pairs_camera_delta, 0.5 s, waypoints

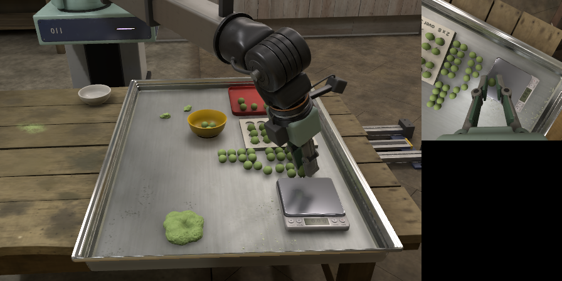R 169 40 737, 32 68 65, 51 46 -73, 16. Camera 494, -2 -85 -53

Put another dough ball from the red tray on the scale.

position x=+6 y=+36 z=-19 rotation rx=-0.2 ry=+1.6 rz=+1.4 grip=+5
